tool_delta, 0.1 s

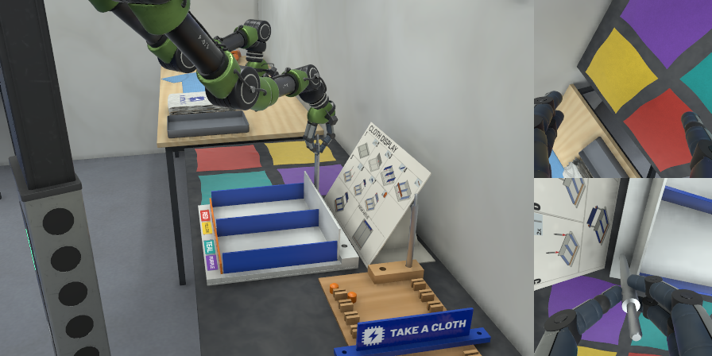R 149 588 1533, -5 100 0, -88 -5 -47, 2, tips 0 -8 143, 12 13 146, -12 9 145. L -6 501 1876, 34 87 37, -58 50 -64, 126, tips 0 75 145, 12 -74 147, -12 -74 147. Base. Camera 795, -1 41 91, 100 2 0

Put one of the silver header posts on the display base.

R500499505500500500498t500519490i500482492m500484493 L500500500 B500500500
